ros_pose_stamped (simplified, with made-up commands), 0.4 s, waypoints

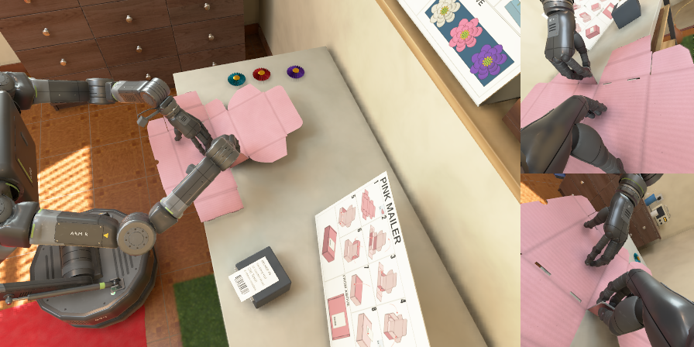R 660 -105 858, 28 1 -96, -3 100 0, 0, tips 17 39 122, 26 51 124, 3 52 124, -13 52 122, -28 51 109. L 563 26 814, 4 -3 -100, -65 76 -5, 96, tips 15 16 120, 21 -105 124, 4 -106 125, -12 -107 122, -28 -105 102. Base. Camera 514 -781 1878, 19 49 -85, 94 -35 1
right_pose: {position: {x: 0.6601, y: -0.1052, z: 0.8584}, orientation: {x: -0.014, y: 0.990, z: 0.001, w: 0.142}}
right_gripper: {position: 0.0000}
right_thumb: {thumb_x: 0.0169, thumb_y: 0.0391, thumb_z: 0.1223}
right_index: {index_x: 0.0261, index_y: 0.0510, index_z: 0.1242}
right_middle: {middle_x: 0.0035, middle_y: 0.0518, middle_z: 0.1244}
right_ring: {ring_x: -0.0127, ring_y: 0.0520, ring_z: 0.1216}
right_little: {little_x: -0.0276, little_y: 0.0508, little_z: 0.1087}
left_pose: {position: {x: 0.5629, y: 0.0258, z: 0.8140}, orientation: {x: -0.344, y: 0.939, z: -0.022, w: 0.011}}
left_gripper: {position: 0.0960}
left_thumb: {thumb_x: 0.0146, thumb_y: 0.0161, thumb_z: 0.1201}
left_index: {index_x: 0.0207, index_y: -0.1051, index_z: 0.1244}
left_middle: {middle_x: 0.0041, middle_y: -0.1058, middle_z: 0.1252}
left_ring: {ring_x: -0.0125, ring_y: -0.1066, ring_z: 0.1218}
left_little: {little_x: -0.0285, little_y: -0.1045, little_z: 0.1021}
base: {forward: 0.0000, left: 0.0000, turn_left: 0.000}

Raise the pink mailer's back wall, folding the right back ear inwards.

right_pose: {position: {x: 0.6505, y: -0.1062, z: 0.8547}, orientation: {x: -0.014, y: 0.975, z: 0.001, w: 0.220}}
right_thumb: {thumb_x: 0.0192, thumb_y: 0.0667, thumb_z: 0.1080}
right_index: {index_x: 0.0191, index_y: 0.0349, index_z: 0.1162}
right_middle: {middle_x: 0.0046, middle_y: 0.0454, middle_z: 0.1208}
right_ring: {ring_x: -0.0117, ring_y: 0.0491, ring_z: 0.1199}
right_little: {little_x: -0.0267, little_y: 0.0507, little_z: 0.1086}
left_pose: {position: {x: 0.5607, y: 0.0288, z: 0.7984}, orientation: {x: -0.345, y: 0.939, z: 0.003, w: -0.003}}
left_gripper: {position: 0.0918}
left_thumb: {thumb_x: 0.0137, thumb_y: 0.0159, thumb_z: 0.1205}
left_index: {index_x: 0.0209, index_y: -0.1053, index_z: 0.1243}
left_middle: {middle_x: 0.0041, middle_y: -0.0965, middle_z: 0.1280}
left_ring: {ring_x: -0.0125, ring_y: -0.1066, ring_z: 0.1219}
base: {forward: -0.0001, left: -0.0001, turn_left: -0.001}
